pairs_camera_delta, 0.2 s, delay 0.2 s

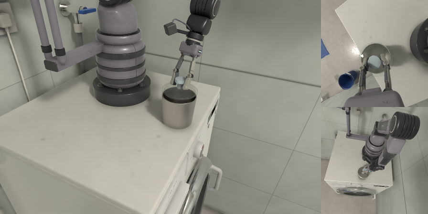R 54 -70 606, -29 93 25, -74 -38 56, 29. Camera 1248, 3 -84 -54

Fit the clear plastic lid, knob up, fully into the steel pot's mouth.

position x=-1 y=+10 z=+5 grip=-15
